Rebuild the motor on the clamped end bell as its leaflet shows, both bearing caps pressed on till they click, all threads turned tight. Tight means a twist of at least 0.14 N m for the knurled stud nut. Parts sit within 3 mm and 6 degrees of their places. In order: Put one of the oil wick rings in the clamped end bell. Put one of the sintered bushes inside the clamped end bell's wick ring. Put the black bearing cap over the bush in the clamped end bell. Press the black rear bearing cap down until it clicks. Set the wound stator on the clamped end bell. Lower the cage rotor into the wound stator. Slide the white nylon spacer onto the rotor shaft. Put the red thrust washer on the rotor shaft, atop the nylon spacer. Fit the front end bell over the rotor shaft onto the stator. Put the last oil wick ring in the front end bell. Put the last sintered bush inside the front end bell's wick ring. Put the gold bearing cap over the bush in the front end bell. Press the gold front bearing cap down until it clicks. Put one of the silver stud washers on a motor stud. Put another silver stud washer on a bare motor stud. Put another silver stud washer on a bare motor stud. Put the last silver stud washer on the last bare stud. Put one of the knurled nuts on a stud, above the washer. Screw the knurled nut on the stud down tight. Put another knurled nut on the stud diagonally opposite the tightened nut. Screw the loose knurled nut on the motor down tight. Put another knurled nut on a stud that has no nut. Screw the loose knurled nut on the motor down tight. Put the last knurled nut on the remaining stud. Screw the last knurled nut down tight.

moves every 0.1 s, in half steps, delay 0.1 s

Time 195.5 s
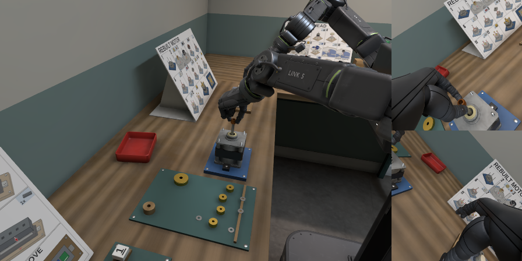C530 R555578465500600500400500510080t513489603i520588605m506590605r492534556l482533550e624523523 L525585407512597521587500450003t513472605i513450605m506463555r492465549l482467545e567533316

L502516500
L504524500
L504530500
L502530500
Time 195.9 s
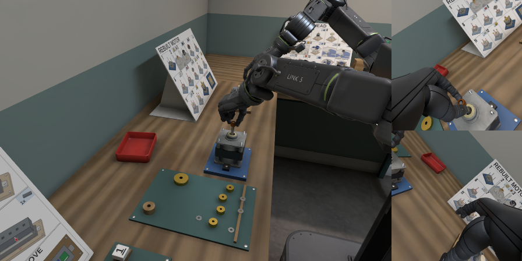C530 R555578465500600500400500510080t513489603i520588605m506590605r492534556l482533550e624523523 L525587407512597521587500450003t513472605i513450605m506463555r492465549l482467545e567534316

L502528500
L502524500
L504518500
L504512500
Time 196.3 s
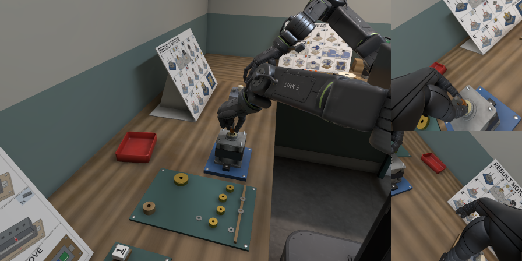C530 R555578465500600500400500510080t513489603i520588605m506590605r492534556l482533550e624523523 L525592407512597521587500450003t513472605i513450605m506463555r492465549l482467545e566536316

L504506502
L502502502t500492497i501507498l500499500
L500500502
L498500498
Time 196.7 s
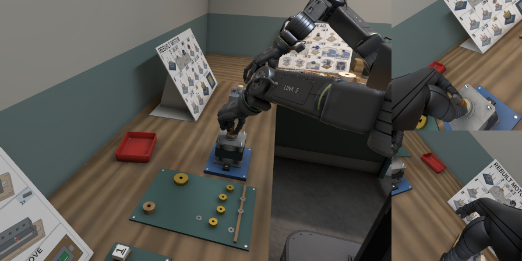C530 R555578465500600500400500510080t513489603i520588605m506590605r492534556l482533550e624523523 L525593407512597521587500450003t512472605i513450605m506463555r492465549l482467545e566537316

L500500496
L503500494
L506500497
L506498501
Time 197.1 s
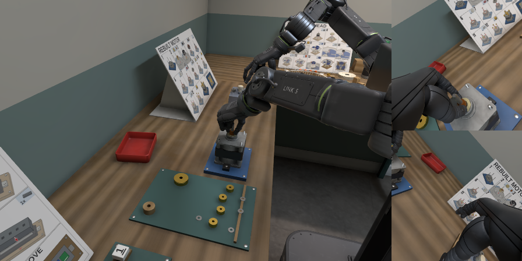C530 R555578465500600500400500510080t513489603i520588605m506590605r492534556l482533550e624523523 L525594406512597521587500450003t512472604i513450606m506463555r492465549l482466545e566537316

L506498503
L504498504
L500500504
L500500502
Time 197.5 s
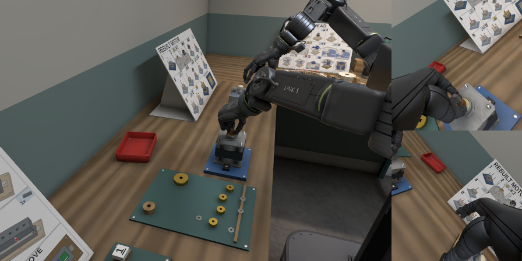C530 R555578465500600500400500510080t513489603i520588605m506590605r492534556l482533550e624523523 L525594407512597521587500450003t512472604i513450606m506463555r492465549l482466545e566537316

L500500498
L502500498
hold
hold
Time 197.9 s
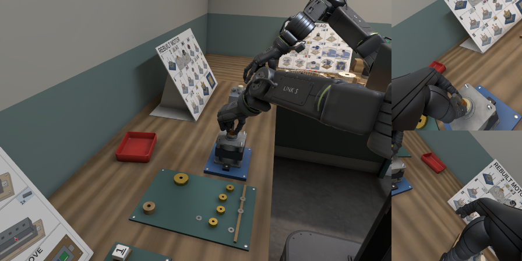C530 R555578465500600500400500510080t513489603i520588605m506590605r492534556l482533550e624523523 L525594407512597521587500450003t512472604i513450606m506463555r492465549l482466545e565537316

Lt501494499i501506499
Lt500498500i500502500
Lt500501500i500499500
Lt500501500
Lt500502499i500498499
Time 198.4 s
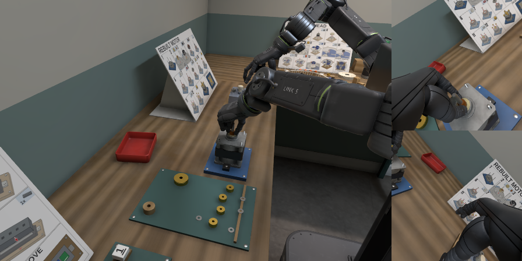C530 R555578465500600500400500510080t513489603i520588605m506590605r492534556l482533550e624523523 L525594407512597521587500450005t512473605i513448606m506463555r492465549l482466545e565537316

Lt500502500i500498500
Lt500503500i499497500
Lt500502500i499497500m500500502r500500501l500500501
Li500498500r500500503l500501503
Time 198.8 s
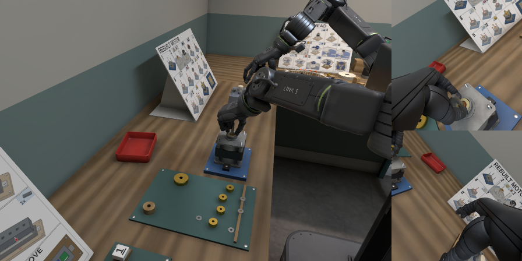C530 R555578465500600500400500510080t513489603i520588605m506590605r492534556l482533550e624523523 L525594407512597521587500450008t512476604i513446606m506463555r492465549l482466545e565537316

hold
Lm500500502r499500503l500501503
hold
Lm500500502r500500502
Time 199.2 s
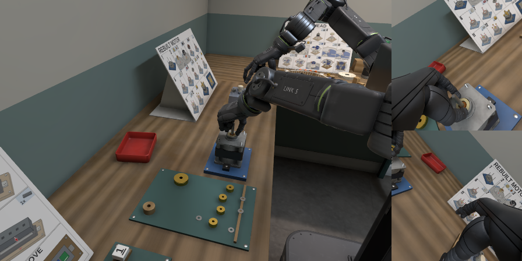C530 R555578465500600500400500510080t513489603i520588605m506590605r492534556l482533550e624523523 L525594407512597521587500450010t512476604i513445606m506463558r491465553l482467549e565537316

Lm500500502l500500501
hold
Lm500500502r500501501
hold
L500494498m500500502
L496484496r500500501
L483480486t501506501i500495500e507492495
L467484474t501511501i500489500e507496493
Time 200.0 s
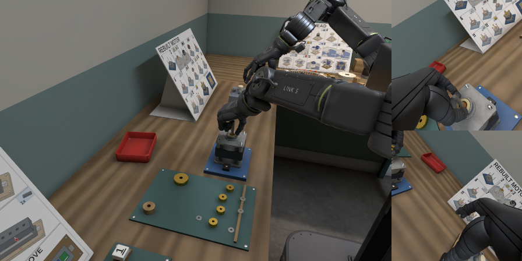C530 R555578465500600500400500510080t513489603i520588605m506590605r492534556l482533550e624523523 L524593406512597521587500450010t512476604i513445606m506464562r492466555l482467549e566537316

L446498460t501512500i500489499
L425516448500500502500i500492500
L412532438498500502500
L405542431
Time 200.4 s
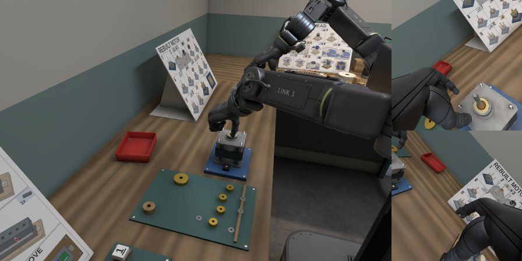C530 R555578465500600500400500510080t513489603i520588605m506590605r492534556l482533550e624523523 L517592401512597521587500450026t513487605i513434605m506464562r492466556l482467549e567538314

L403546431
L405550431
L414552438498500504500e480532516
L431552448
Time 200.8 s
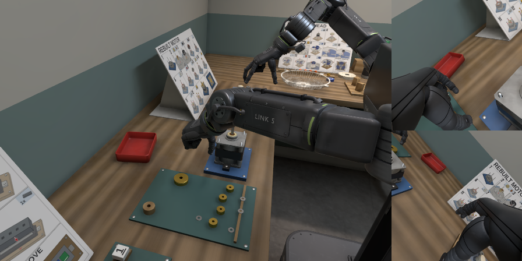C530 R555578465500600500400500510080t513489603i520588605m506590605r492534556l482533550e624523523 L501600390512597520587499450028t513489604i513432606m506464562r492466556l482467549e565544314

L452548465
L472544479498498504500
L487532491
L494518495
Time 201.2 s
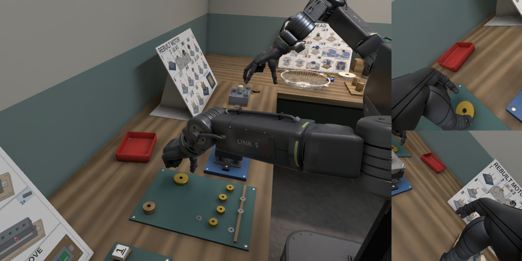C530 R555578465500600500400500510080t513489603i520588605m506590605r492534556l482533550e624523523 L491608383511598519587500450028t513489604i513432606m506464562r492466556l482467549e562548316

hold
hold
hold
L504508500
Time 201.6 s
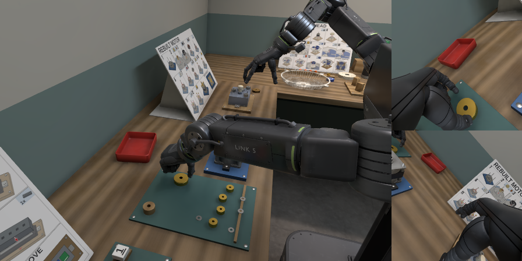C530 R555578465500600500400500510080t513489603i520588605m506590605r492534556l482533550e624523523 L490611382510598518587500450028t513489604i513432606m506464562r492466556l482467549e562549317

L504516500
L504524498
L504526498
L502522500
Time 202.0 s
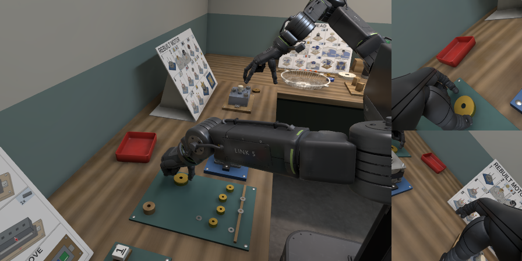C530 R555578465500600500400500510080t513489603i520588605m506590605r492534556l482533550e624523523 L490613382510598518587500450028t513489604i513432606m506464562r492466556l482467549e561550317

L502518500
hold
hold
hold
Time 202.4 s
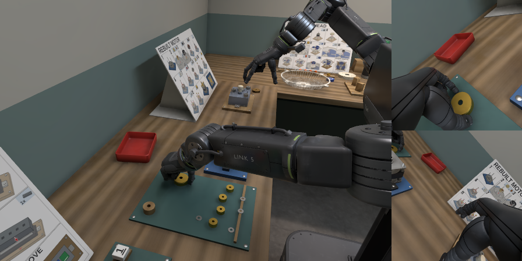C530 R555578465500600500400500510080t513489603i520588605m506590605r492534556l482533550e624523523 L490616382510598518587500450028t513489604i513432606m506464562r492466556l482467549e561552317

Lt500496500i500502499
Lt500494500i500505499
Li500505500
Lt500496500i500505500
Lt500499500i500501500
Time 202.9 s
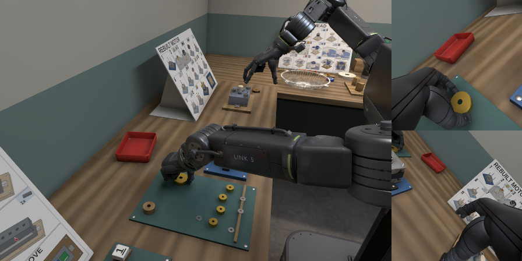C530 R555578465500600500400500510080t513489603i520588605m506590605r492534556l482533550e624523523 L490617382510598518587500450022t513485604i513436605m506464562r492466556l482467549e561552317

Lt500495499i500505499m500500499r500500499
Lt500490498i501509498m500500497r500500497l501500498
Lt500488498i501511498
Lt500488498i501512498m500500497
Lt501488498m500500497r500500498l501500498
Lr500500498
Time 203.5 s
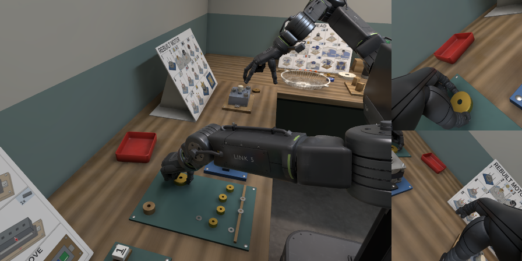C530 R555578465500600500400500510080t513489603i520588605m506590605r492534556l482533550e624523523 L490617382510598518587500450020t512483604i513437605m506463559r492466553l483467548e561552317

Lm500500497r500500498l500500498
hold
Lm500500497r500500498l500500498
hold
L504492500
L504484500m500499499r500499498l500499499
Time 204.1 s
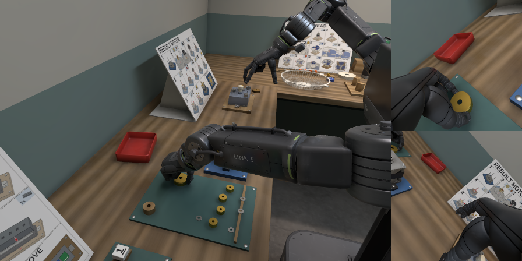C530 R555578465500600500400500510080t513489603i520588605m506590605r492534556l482533550e624523523 L490617382510598518587500450020t513483604i512437605m506463554r492466550l482467545e561552317

L508470503
L511458507e504476498
L524440517
L541424529r499499499l500499499
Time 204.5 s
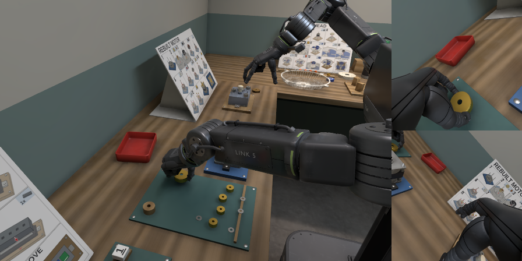C530 R555578465500600500400500510080t513489603i520588605m506590605r492534556l482533550e624523523 L491613383510598518587500451021t513483604i512437605m506463553r492465548l482466544e562550316

L558416538
L571414548
L579416553
L583418555e516452500
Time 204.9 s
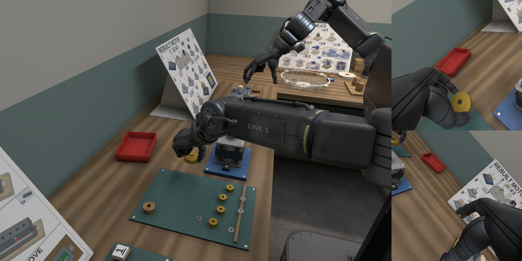C530 R555578465500600500400500510080t513489603i520588605m506590605r492534556l482533550e624523523 L498600388510598518587501451021t513483604i512437605m506462553r491464547l482465543e565543314

L584418557e514452503
L584420557
L583426555
L579438553
